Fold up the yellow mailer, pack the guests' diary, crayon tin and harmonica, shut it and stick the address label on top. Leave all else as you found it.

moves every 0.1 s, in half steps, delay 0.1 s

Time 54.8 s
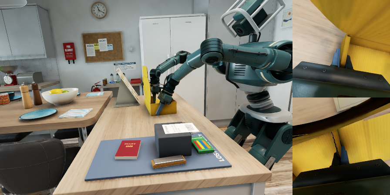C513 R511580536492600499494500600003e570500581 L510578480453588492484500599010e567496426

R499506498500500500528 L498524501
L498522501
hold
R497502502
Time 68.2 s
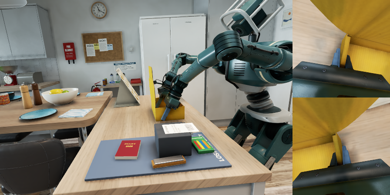C513 R514579515453588497493500600009e569504581 L516578457453588497492500600009e572493402

hold
R498506501 L496504497
hold
R501500502 L501500497
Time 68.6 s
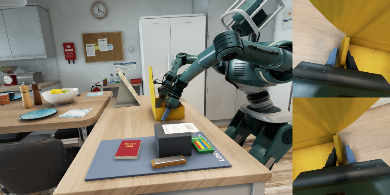C513 R514579515454589497493500600030e569504581 L516577457453588497492499600030e572493401

R520466503 L518468499
R540426503e521454520 L537430500
R554398502 L548404500498500501500
R556400498502496499500 L551408492500496500540e535438476
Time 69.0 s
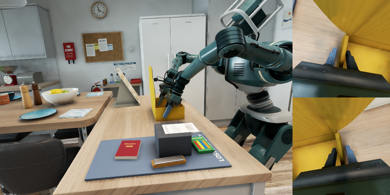C513 R520569515453588497493500600030e573497584 L521568457452588497492499600030e576485398

R552416482504478491500 L542434456504478495540e541452459
R548432464507456484500 L534460414510460494540e547476437
R548444450508442482500 L528484386514446492540e552498420
R548448446509438479500 L524492376514442492540e558506419
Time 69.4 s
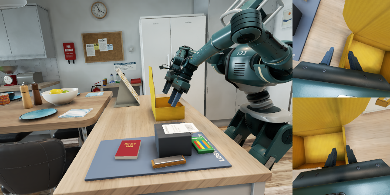C513 R531552510461591491472497596030e576489585 L530555446455589493474495596055e586479386

R548450446509438479500 L523496373513442490540e562512422
R545452449507442480500 L522496375514442492537e563530421
R528468468505462488500 L522496375514442492500e564542423
R511490487 L523498374514442492500e567540432
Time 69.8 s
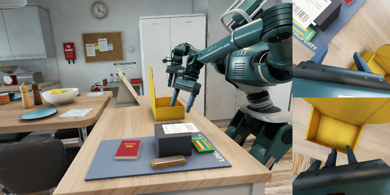C513 R540542500479596483435499576030e574485581 L535554420465593486436487576091e599484369

L522496375512442493500e568538441
L523496377512444493500e566544449
L522496375514444492500
L522496375514442492500
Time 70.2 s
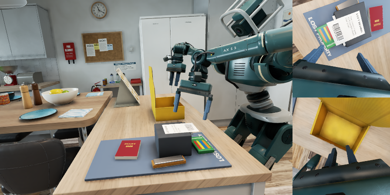C513 R541542499480597483433499574030e574485580 L540554394477596484411485543105e614493358

L522494380512442493500
L522494380511444491500
L522496380514446492500
L522498380514446492500e525512491
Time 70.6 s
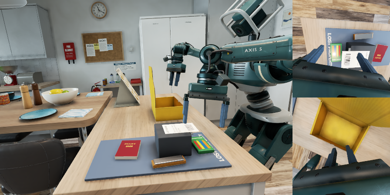C513 R541542499480597483433499574030e574485580 L545553369488599488401489502105e623499353

L524498379512444493500e518504495
L523494382512444493500
L523494382512444493500
L520496388511450491500
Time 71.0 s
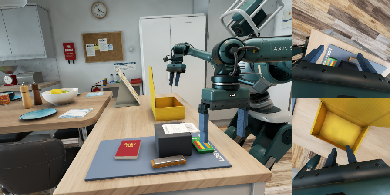C513 R541542499480597483433499574030e574485580 L550552344497600496408496462105e625500352

L512498431506470494500
L504498475502488499500
L499498498
L498500501
